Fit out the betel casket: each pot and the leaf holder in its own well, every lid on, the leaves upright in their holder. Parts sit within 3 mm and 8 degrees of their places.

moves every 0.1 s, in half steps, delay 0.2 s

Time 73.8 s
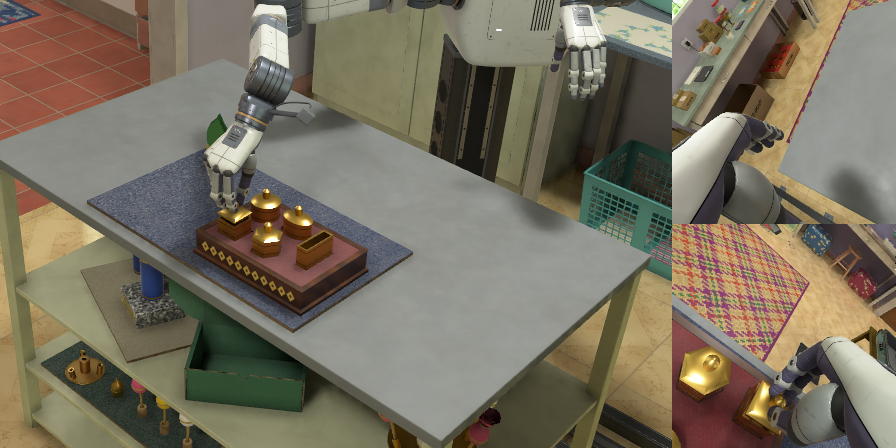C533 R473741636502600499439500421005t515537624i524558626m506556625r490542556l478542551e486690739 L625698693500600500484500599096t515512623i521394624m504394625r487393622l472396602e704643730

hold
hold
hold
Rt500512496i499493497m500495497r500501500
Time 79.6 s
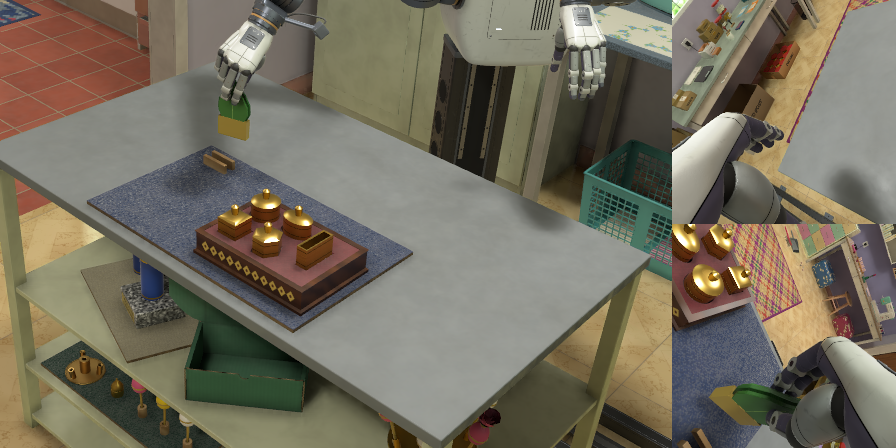C533 R468718697468594511466500406008t515533624i524556625m505555626r490540559l479540554e478672794 L625698693500600500484500599096t515512623i521394624m504394625r487393622l472396602e704643730

R546494415500464500500
R546498415500462500500
R546498415500462500500r499501499l500501499
R545500417499464498500
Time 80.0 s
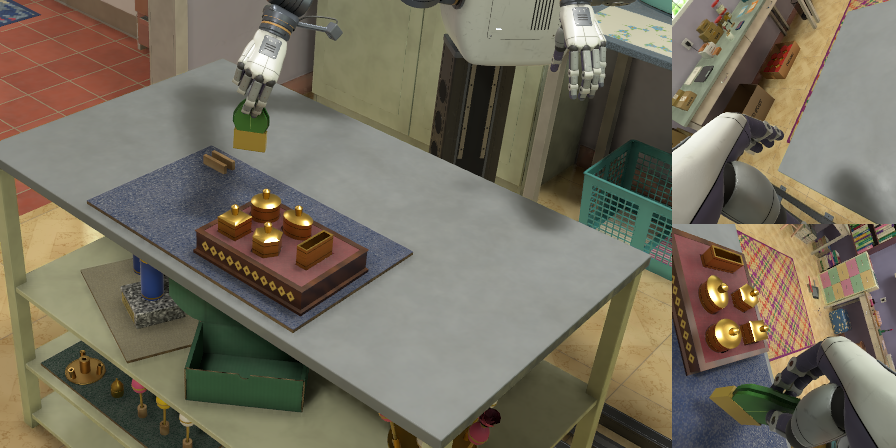C533 R479715676466594502496501400008t515533624i524556625m506555626r490542557l478541552e476676779 L625698693500600500484500599096t515512623i521394624m504394625r487393622l472396602e704643730

R546500415497464499500
R546502415498464501500
R547500416500464500500
R545500417500464500500
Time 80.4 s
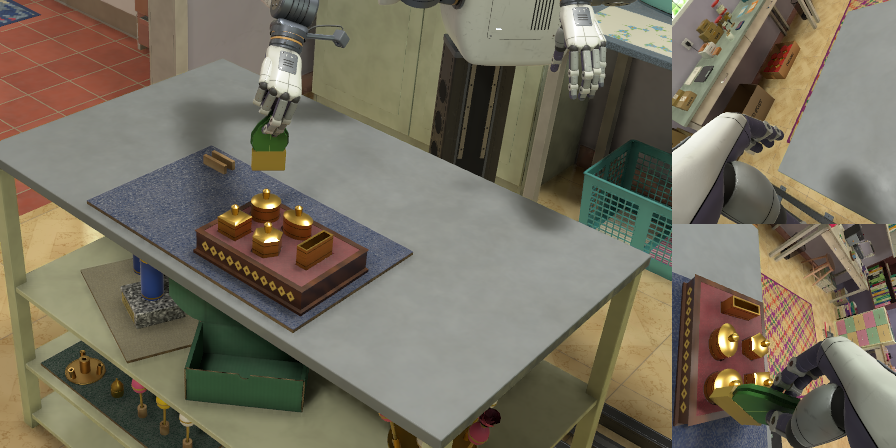C533 R487714660467594494520500402008t515533624i524556625m506555626r490542556l478542551e478682763 L625698693500600500484500599096t515512623i521394624m504394625r487393622l472396602e704643730

R544500416498464501500e530520420
R544500416498464501500e536510418
R544500416500462500500e545512417
R544504416499462498500
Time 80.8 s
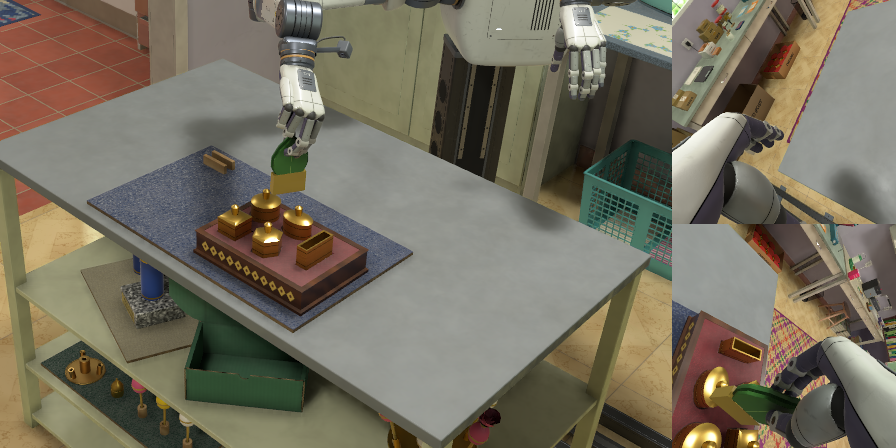C533 R498715640470594484548501412008t515533624i524556625m506555626r490543556l478542551e483687745 L625698693500600500484500599096t515512623i521394624m504394625r487393622l472396602e704643730

R537514427500468500500
R529522441498474501500
R518526465498480501500t500516495i498491496r500501500
R508526483498488501500
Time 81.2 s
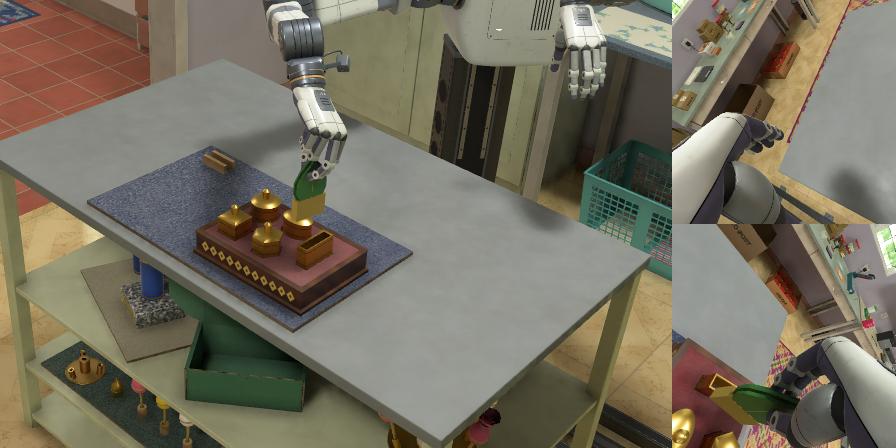C533 R507716622475594477569500427008t515533624i524556625m506555626r490543556l478542551e494689727 L625698693500600500484500599096t515512623i521394624m504394625r487393622l472396602e704643730

R501516494
R500506500
hold
hold
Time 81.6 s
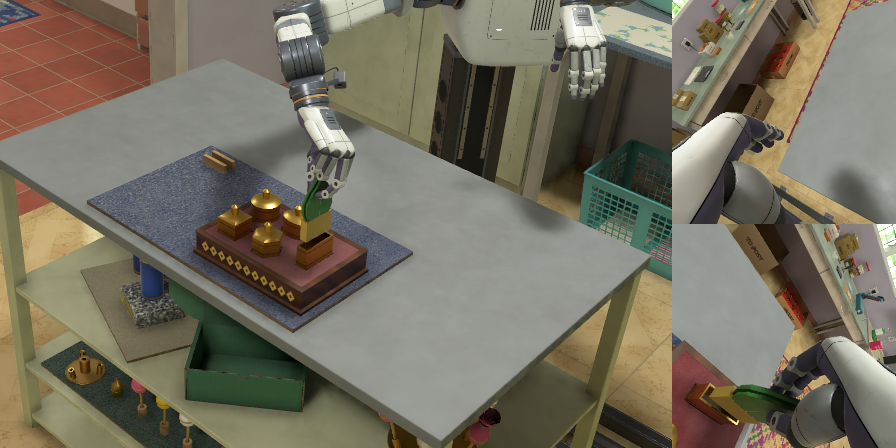C533 R510721617477594474576501434008t515532624i523555625m506555625r490543556l478542551e498691722 L625698693500600500484500599096t515512623i521394624m504394625r487393622l472396602e704643730

R502504499502496499500
R503510498503494501500
R503516498
R502520499
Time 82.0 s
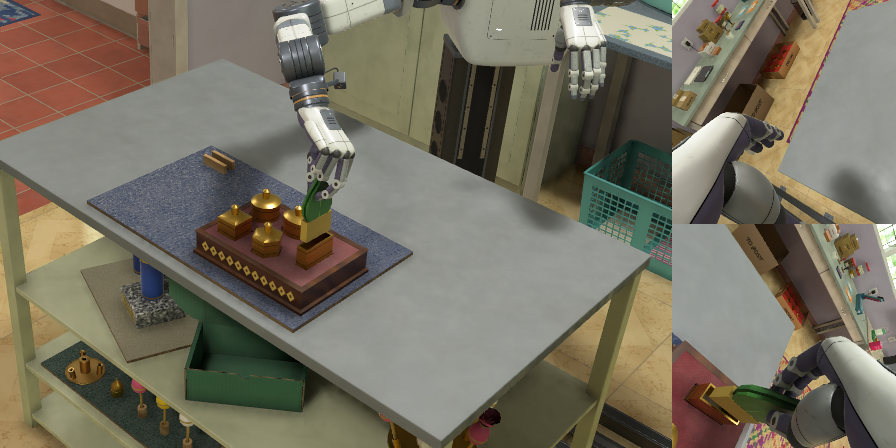C533 R510721617477594474576501435008t515532624i523555625m506555625r490543556l478542551e498691722 L625698693500600500484500599096t515512623i521394624m504394625r487393622l472396602e704643730

R500526500
R500530500
R498534501
R500530500t501517494m500492496
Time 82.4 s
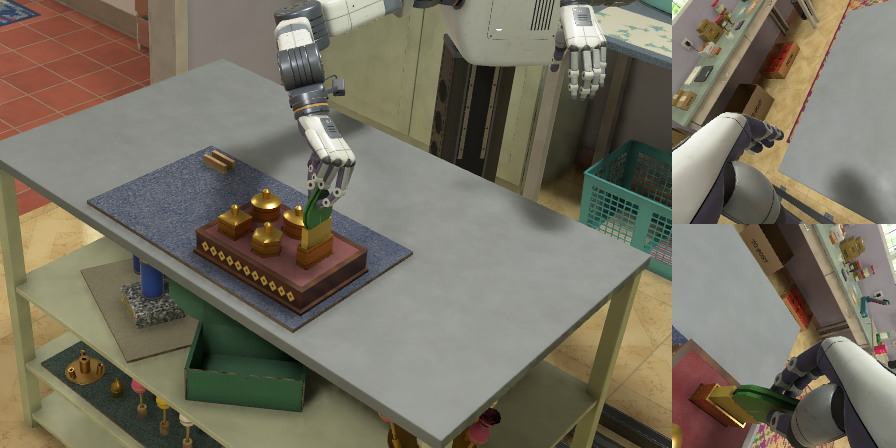C533 R511725617477594475577501436008t515532624i523555625m506555625r490543556l478542551e499693722 L625698693500600500484500599096t515512623i521394624m504394625r487393622l472396602e704643730

R500524500
R500514500
R500506500
hold
